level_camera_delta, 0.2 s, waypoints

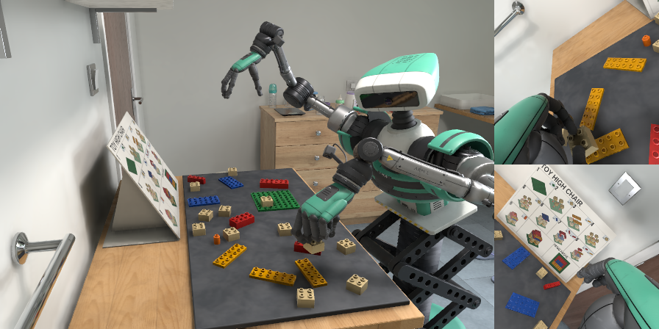R -13 198 1303, 0 100 1, -94 0 -35, 96, tips 15 -12 123, 21 106 124, 4 106 125, -13 107 122, -28 104 102. L 140 426 726, -1 100 -1, 91 1 42, 7, tips 18 -31 106, 18 -62 108, 7 -44 65, -9 -41 57, -21 -40 52. Base. Camera 513, 0 32 95, 100 1 0

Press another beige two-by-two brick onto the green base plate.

R500500500499500500500t500500500 L484494566501506500493t501493496i502508496m500499498r500500499l500500500 B500500500
